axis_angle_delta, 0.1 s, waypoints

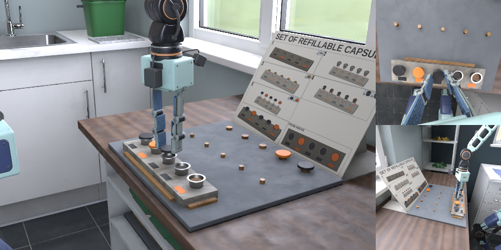R 414 -74 83, 0 0 -100, 26 -97 0, 34. Camera -34 -797 424, 53 77 -34, 82 -57 0

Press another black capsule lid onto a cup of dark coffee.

position: 0.1 0.1 0.0; rotation: 0.14 -0.69 0.71 0.3; gripper: 2.5
